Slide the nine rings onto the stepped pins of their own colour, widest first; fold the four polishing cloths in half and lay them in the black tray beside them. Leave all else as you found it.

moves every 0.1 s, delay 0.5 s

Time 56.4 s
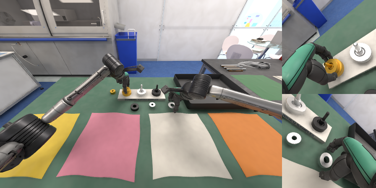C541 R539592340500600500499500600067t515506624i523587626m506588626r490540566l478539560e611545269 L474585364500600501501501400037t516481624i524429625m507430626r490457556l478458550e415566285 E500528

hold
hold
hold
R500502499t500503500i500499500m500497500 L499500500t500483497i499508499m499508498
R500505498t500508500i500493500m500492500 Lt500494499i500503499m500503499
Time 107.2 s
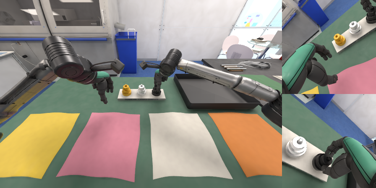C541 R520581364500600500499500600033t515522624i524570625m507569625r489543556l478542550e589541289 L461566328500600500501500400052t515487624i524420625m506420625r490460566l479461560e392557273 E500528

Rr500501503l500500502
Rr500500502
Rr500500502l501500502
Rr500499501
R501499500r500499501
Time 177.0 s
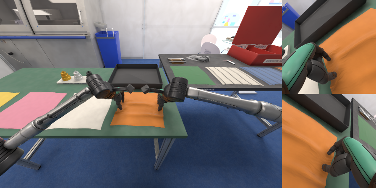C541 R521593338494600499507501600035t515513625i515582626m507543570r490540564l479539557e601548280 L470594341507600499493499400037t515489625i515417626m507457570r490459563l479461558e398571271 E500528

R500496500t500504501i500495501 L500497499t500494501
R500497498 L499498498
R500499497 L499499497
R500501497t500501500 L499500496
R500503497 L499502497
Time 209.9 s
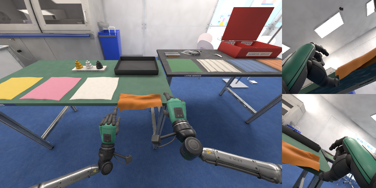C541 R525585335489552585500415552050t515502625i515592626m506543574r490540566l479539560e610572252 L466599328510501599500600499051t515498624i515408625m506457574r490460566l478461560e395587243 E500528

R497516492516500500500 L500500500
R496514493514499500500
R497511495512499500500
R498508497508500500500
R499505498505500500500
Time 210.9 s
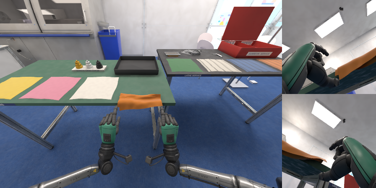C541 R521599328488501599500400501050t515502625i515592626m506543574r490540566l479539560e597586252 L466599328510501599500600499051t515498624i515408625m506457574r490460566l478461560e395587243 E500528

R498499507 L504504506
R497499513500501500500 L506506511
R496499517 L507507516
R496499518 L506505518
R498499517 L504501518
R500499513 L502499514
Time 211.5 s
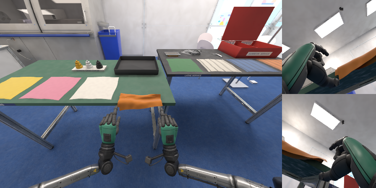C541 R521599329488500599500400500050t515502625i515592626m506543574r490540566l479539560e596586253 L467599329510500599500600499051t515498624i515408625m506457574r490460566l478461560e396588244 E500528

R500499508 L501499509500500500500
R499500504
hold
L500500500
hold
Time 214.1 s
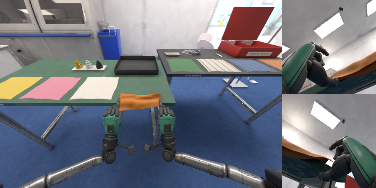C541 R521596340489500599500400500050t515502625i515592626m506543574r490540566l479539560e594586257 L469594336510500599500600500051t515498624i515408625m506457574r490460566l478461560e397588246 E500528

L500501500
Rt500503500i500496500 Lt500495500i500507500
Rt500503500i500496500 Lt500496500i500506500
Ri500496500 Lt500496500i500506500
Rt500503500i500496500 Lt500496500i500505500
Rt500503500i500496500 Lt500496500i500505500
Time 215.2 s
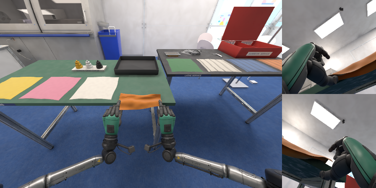C541 R521596340489500599500400500041t515507625i515583626m506543574r490540566l479539560e594586257 L469594336510499599500600501035t515489624i515422625m506457574r490460566l478461560e397588246 E500528

Rt500503500i500494500 Lt500495500i499504500
Rt500504500i500494500 Lt500495500i500504500
Rt500504500i500494500 Lt500495500i500504500
Rt500505500i500494500 Lt500495500i500504500
Rt500505500i500494500 Lt500495500i500504500
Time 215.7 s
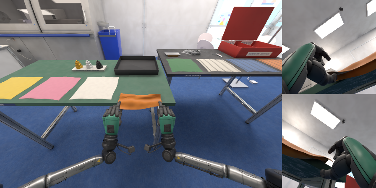C541 R521596340489500599500400500034t515511625i515576626m506543574r490540566l479539560e594586257 L469594336510499599500600501026t515483624i515428625m506457574r490460566l478461560e397588246 E500528

Rt500505500i500494500 Lt500495500i500504500
Rt501506500i501494500 Lt500495500i500504500
Rt501506500i501493500 Lt500495500i500504500
Rt500506500i501493500 Lt500495500i501505500
Rt500506500i501494500 Lt500495500i501505500
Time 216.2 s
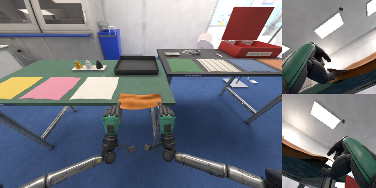C541 R521596340489500599500400500023t515517625i515567626m506543574r490540566l479539560e594586257 L469594336510499599500600501016t515476624i515433625m506457574r490460566l478461560e397588246 E500528

Rt500506500i501493500 Lt500495500i501505500
Rt500506499i501494499 Lt499495500i500505500
Rt500506500i501493499 Lt500495500i500505500
Rt500506500i501493498 Lt500495500i500505500
Rt500505500 Lt500495500i501505500
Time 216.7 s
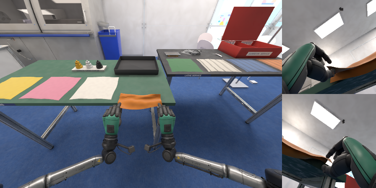C541 R521596340489500599500400500010t515525625i516558626m506543574r490540566l479539560e594586257 L469594336510499599500600501006t515469625i516440625m506457574r490460566l478461560e397588246 E500528

Rt500506500 Lt500495500i501505499
Rt500506500 Lt500494500i501506499
Rt500506500 Lt500492499i501506498
Rt500508500 Lt500492499
Rt500509499 Lt500491497i501507498
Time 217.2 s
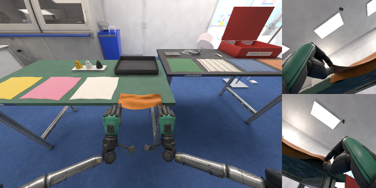C541 R521596340489500599500400500000t515534625i518548625m506543574r490540566l479539560e594586257 L469594336510499599500600501000t515462625i516447626m506457574r490460566l478461560e397588246 E500528

Rt500509499 Lt501479492i503518492m500500497r500500498l501499498
Rt501510496i501493497 Lt503468486i505528486r500500497
Rt502519492i503482492m500500497r500500498l500500498 Lt503466484i506531483m500500497l501500497
Rt504530486i506471485r500500497 Lt503467485m500500497r500500497l500500497
Rt504532485i506470483m500500497l501500497 Li506530484m500500497r500500497
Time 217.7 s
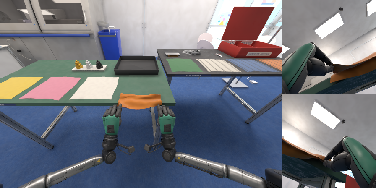C541 R521596340489500599500400500000t515538626i517549625m506543574r490540566l479539560e594586257 L469594336510499599500600501000t515461626i517448626m506457574r490460566l478461560e397588246 E500528

Rm500500497r500500497l501501497 Lm500500497l500500498
R500499501m500500497r500500497 L500500499m500500497r500500497l501499498
R499499502m500500497l500500498 L500501499m500500497l501499498
Rm500500497r500500497l500500498 L500502499m500500497r500499497l500499498
Rm500500497l500500498 L501502499m500500497l500500498
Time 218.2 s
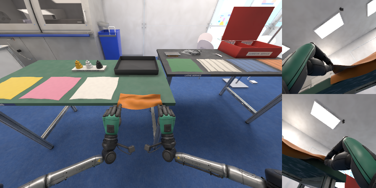C541 R521596340489500599500400500000t513541625i517549625m506543572r490540564l479539558e594586257 L469594336510499599500600501000t512458625i517450625m506457570r490460562l479461556e397588246 E500528

Rm500500497r500501497l500501498 L501502499r500499498l500500498
Rm500500497l500501498 L500503499m500499498l500499498
Rm500501498r500501498 L500503499499500500500r500499499
Rm500501498l500501498 L500502499m500499499
Rr499501499 L500502499m500499499r499499499
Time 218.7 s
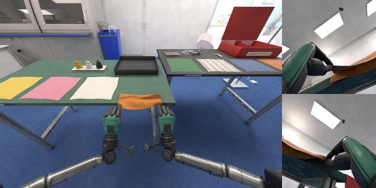C541 R521596340489500599500400500000t510542624i517548624m506543567r490540559l479540554e594586257 L469594335510499599500600501000t512458625i517450625m506457565r490459558l479459553e397588246 E500528

Rm500501499r499501499l500501499 L500502499r499499499
L500502499
Rr500501499
L500501499r500499500
hold
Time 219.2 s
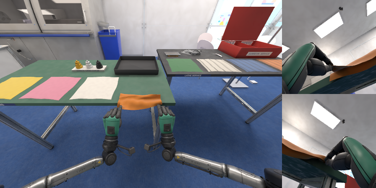C541 R521596340489500599500400500000t510542624i517548624m506544563r490541557l478541551e594586257 L469596335510500599500600500000t512458625i517450625m506456563r490458557l478458551e398588246 E500528

hold
hold
hold
R500500499t507526489i504477488m500500501r500500501l500500501
R500501498t506506496i501497497m500499505r500499502l501499503
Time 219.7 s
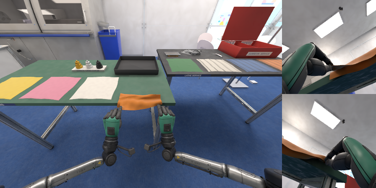C541 R521596340489500599500400500000t510542624i517548624m506545563r490543556l478542551e594586257 L469597335510500599500600500000t512458625i517450625m506455562r490457556l478458551e398589246 E500528

R500502496t505483500i498520501m500501507r500498505l501498507
R500503494t504476500i498527501m500499509r500498508l500498505
R500503495t502477501i498525501m500499507r500499507l500499503
R501502497t500486500l500500502
Rr500500502
R500500499
Rl500500501
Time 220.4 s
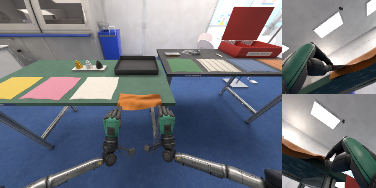C541 R521597338489500599500400500016t515526625i516568626m506544571r490540563l478540557e594586256 L469597335510500599500600500000t512458625i517450625m506455562r490457556l478458551e398589246 E500528

hold
Rt500505500i500497500l501499501
R500500502t500506500i500495500
R500499505e499498505
R500499508t500504500i500495500
R500498509t500504500i500495500
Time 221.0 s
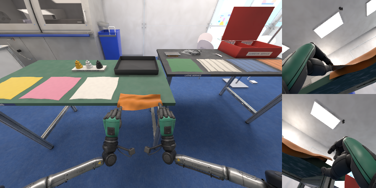C541 R521597338489500599500400500028t515517624i515576625m506543574r490540566l478539559e594586256 L469597335510500599500600500000t512458625i517450625m506455562r490457556l478458551e398589246 E500528

R500496508t500504500i500495500
R500494506t500504500i500495500
R500494504t500504500i500495500
R500496502t500505500i500495500
Rt500505500i500495500
R500499500t500504500i500494500
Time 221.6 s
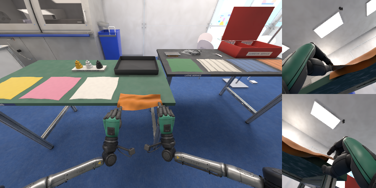C541 R521597341489500599500400500017t515524624i516569626m506543574r490540566l479539559e593586258 L469597334510500599500600500000t512458625i517450625m506455562r490457556l478458551e398589246 E500528

Rt499505500i500494500
Rt500505500i501494500
Rt500505500i501494500
Rt500505500i501494500
Rt500505500i501494499
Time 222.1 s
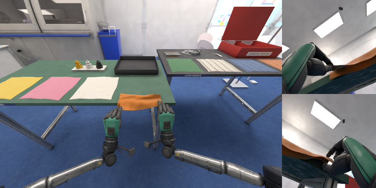C541 R521595343489500599500400500007t515531625i516562626m506543574r490540566l479539559e594585259 L469597335510500599500600500000t512458625i517450625m506455562r490457556l478458551e398589246 E500528

Rt500505500i501493498
Rt500506500i501493498
Rt500508499i500498499
Rt501507498i501495499
Rt502514495i502487495m500500498r500500498l500501499
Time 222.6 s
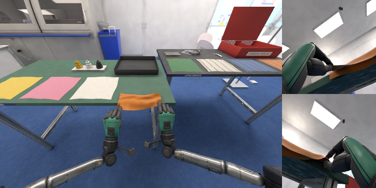C541 R521595343489500599500400500000t515537625i516554626m506543574r490540566l479539559e594585259 L469597335510500599500600500000t512458625i517450625m506455562r490457556l478458551e398589246 E500528

Rt502519492i503479492m500500497r500500497l500500497
Rt502521492i503479492m500500497l501500497
Rm500500497r500500497l501500497
Ri501479491m500500497r500500497l501501498
Rm500500497l500500498
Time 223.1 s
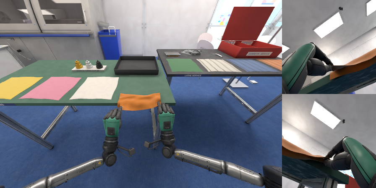C541 R521595343489500599500400500000t514539626i517555626m506543574r490540566l479539559e594585259 L469597335510500599500600500000t512458625i517450625m506455562r490457556l478458551e398589246 E500528

Rm500500497r500500497l500500498
Rm500500497l500500498
Rm500500497r500501497l500501498
Rm500500497l500501498
hold
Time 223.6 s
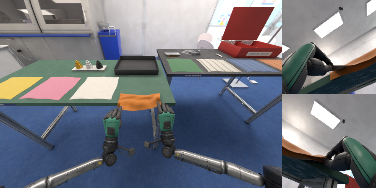C541 R521595343489500599500400500000t513540625i517553626m507544569r490540561l479540555e594585259 L469597335510500599500600500000t512458625i517450625m506455562r490457556l478458551e398589246 E500528

Rm500501498r499501499l500501499
hold
Rm500501499r500501499l500501499
Rr500501499
hold
Rr500501499
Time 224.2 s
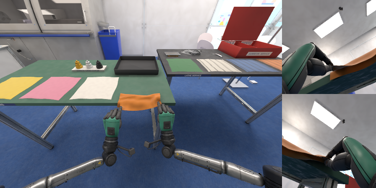C541 R521595343489500599500400500000t513540625i516554626m507545563r490542557l478541551e594585259 L469597335510500599500600500000t512458625i517450625m506455562r490457556l478458551e398589246 E500528

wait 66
R500496501 L500496502
R500492503 L500492504
R500487505 L500487506
R500483506 L500483508499500500500
R501478508496500500500 L500478511496500500500e493491506
R501475509493500500500 L499474513493499500500
R501473509491500500500 L499472513491500500500
R500473509490500500500 L500472513490500500500
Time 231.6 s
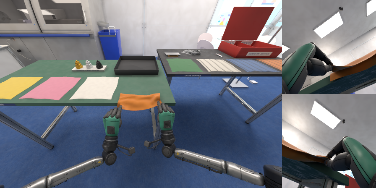C541 R521593344489500599500400500000t513540625i516554626m507545563r490543556l478542551e594584259 L469595336510500599500600500000t512458625i517450625m506455562r490457556l478458551e397588246 E500528

R500472509489501500500e510486504 L500472513489500500500
R501473509489501500500 L500472513489500500500
R501473510489500500500 L500472514489500500500
R500475509490500500500 L500474513490500500500
R500483505494500500500 L500484507494500500500
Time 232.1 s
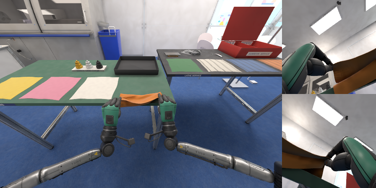C541 R521581348489511599500401511000t513540625i516554626m507545563r490543556l478542551e599579260 L469582342510511599500599489000t511458625i517450625m506455562r490457556l478458551e393583249 E500528

hold
hold
L500500500500500500500
hold
hold
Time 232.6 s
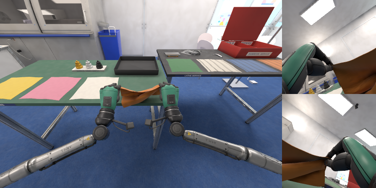C541 R521568353490529595499404530000t513540625i516554626m507545563r490543556l478542551e603574262 L469569349510530595500595470000t511457625i517450625m506455562r490457556l478458551e391579252 E500528

hold
hold
hold
hold
hold
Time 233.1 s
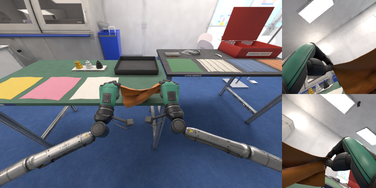C541 R521568353490530595499405530000t513540625i516554626m507545563r490543556l478542551e603573262 L469569349510531595500595469000t511457625i517450625m506455562r490457556l478458551e391579252 E500528

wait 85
R500500503 L500499503
R500500507 L499498507
R500499513 L499497513
R499500517499500500500 L499496517e503498510
R500503520 L498496522e505497512
R500507520 L498499522e506499511
R500514510502499500500 L499508514501500500500
R500521497503499500500 L499518504503500500500
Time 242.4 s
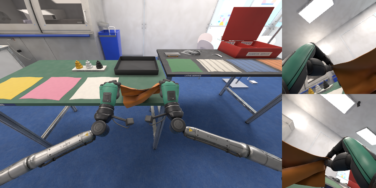C541 R521568355490530595499405530000t513540625i516554626m507545563r490543556l478542551e602574263 L469569352510531595500595469000t511457625i517450625m506455562r490457556l478458551e392579253 E500528

R499523489504500500500e498507495 L499522494505500500500
R499523486505500500500 L499522488505500500500
R499522484506500500500 L499523485505500500500
R500521483506500500500 L499522484506500500500
R500519482505500500500 L499520482506500500500
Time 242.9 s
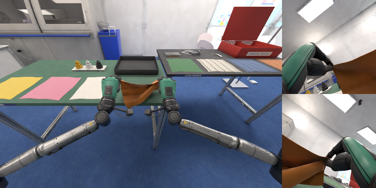C541 R521572363489529595499404529000t513540625i516554626m507545563r490543556l478542551e599576265 L468570361510529595500596470000t511457625i517450625m506455562r490457556l478458551e395580257 E500528

R500518481505500500500 L500518480505500500500
R499518479505500500500 L500518479505500500500
R500517480505500501500 L499517480505500500500
R500514483505500500500 L500514482505500500500
R500511486504500500500 L500511486504500499500
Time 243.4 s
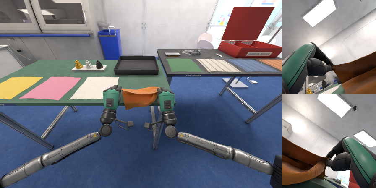C541 R521584355489520597500402520000t513540625i516554626m507545563r490543556l478542551e598580261 L468582354510520598500598480000t511458625i517450625m506455562r490457556l478458551e395584252 E500528

R500508490 L500508490503500499500
R500506494501500500500 L500505494
R499502497 L500502497
hold
R500499500
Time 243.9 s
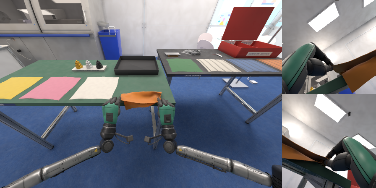C541 R521592345489511599500401511000t513540625i516554626m507545563r490543556l478542551e596584257 L468590344510511599500599489000t511458625i517451625m506455562r490457556l478458551e395586247 E500528

hold
hold
hold
hold
hold
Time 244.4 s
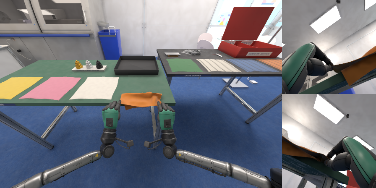C541 R521594343489510599500400510000t513540625i516554626m507545563r490543556l478542551e596584257 L467592341510509599500600491000t511458625i517451625m506455562r490457556l478458551e396587246 E500528

hold
hold
L500500500
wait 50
R500494501 L499494502499500500500
R501487503498500500500 L499487503498500500500
R501479505496500500500e509489503 L499479505496500501500e491490503
R501475505495500500500 L499476506495501500500
R501479504496500500500 L500479505496501500500
R501487502497500500500 L500487503497500500500
R501493501 L500493501
R500497500
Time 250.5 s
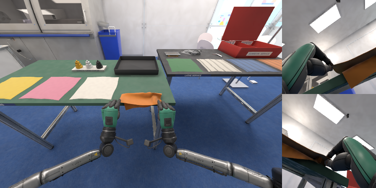C541 R521590344489512599500401512000t513540625i516554626m507545563r490543556l478542551e598582257 L467589342510511599500599489000t511458625i517451625m506455562r490457556l478458551e394585247 E500528

hold
hold
hold
hold
hold
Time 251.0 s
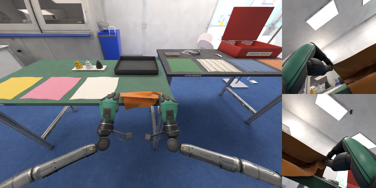C541 R521583345489517598500401517000t513540625i516554626m507545563r490543556l478542551e601579257 L467581344510517598500599483000t511457625i517451625m506455562r490457556l478458551e392582248 E500528

Rt503514495i502486495m500500502r500499502l500499501
Rt503502498i501497498m500499506r500498506l501498505
Rt502494499i499506499m500497509l501497506
Rt502493499i499507499m500499508l501499507
Rt502493500i499508499m500500506r500500502
Rt501497500i500504500m500500502r500500502
Rm500500502r500500502
Ri500500501r500500502l500500501
Rr500500502
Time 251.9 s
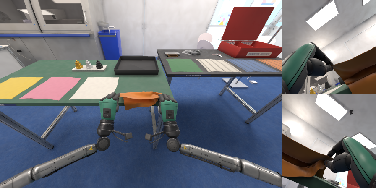C541 R521583345489517598500401517001t515535624i516558625m507543572r490541562l479539558e601579258 L467581344510517598500599483000t511457625i517451625m506455562r490457556l478458551e392582248 E500528

Rr500500502
Ri500499500
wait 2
R500501497t499494501i499506500 L500498502499501500500
R500501494t499488501i499512500 L500495504497502500500
R500502490t499483501i499517500 L500491506496502500500
R500503487t500486500i500514500 L500489508495503500500
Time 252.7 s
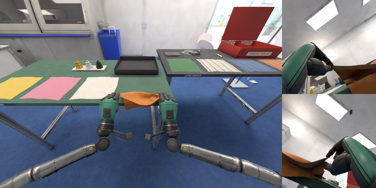C541 R521583345489517598500401517004t516533624i516560626m507543575r490540566l479539560e601579258 L467581344510517598500599483000t511457625i517451625m506455562r490457556l478458551e392582248 E500528

R499505485496498500500 L501487510493504500500
R496507484491497500500 L502486512492504500500
R492508486489497500500 L502486514492504500500
R489508490488496499500 L502488516492504500500
R486509494488496499500 L503490517492505500500
R485509497487496500500e498500505 L504492517492505500500
